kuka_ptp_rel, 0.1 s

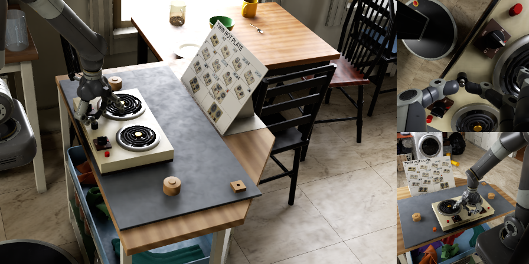R joints 1 3 10 140 -11 43 -32, 385 53 968, 0 1 -100, 87 49 0, 10, tips 0 -19 158, 30 106 171, 0 14 160, -30 106 170. Torso joints 763. Base. Camera -41 -1405 2050, 40 70 -59, 89 -45 8

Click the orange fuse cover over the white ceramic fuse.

GRIP(16.8)
SET_index({index_x 0.0, index_y 5.0, index_z -3.8})
SET_ring({ring_x 0.0, ring_y 4.5, ring_z -3.3})
